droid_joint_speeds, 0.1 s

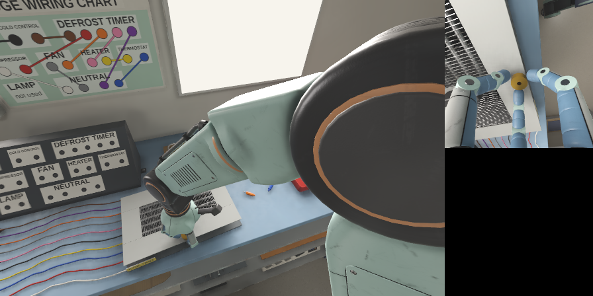R joints -33 10 122 -9 40 -100, 312 211 74, 0 0 -100, -75 66 0, 28, tips 0 -23 146, 20 10 147, -19 11 146. Torso joints 210. Base. Camera 55 185 633, 69 -22 -69, -30 -95 0

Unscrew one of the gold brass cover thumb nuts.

[0.00, -0.04, 0.06, -0.01, -0.10, 2.12, 0.79, 0.000, 0.000, 0.000, 0.000, 0.000, 0.000, 0.000, 0.000, 0.000, 0.000, 0.000, 0.000, 0.00]
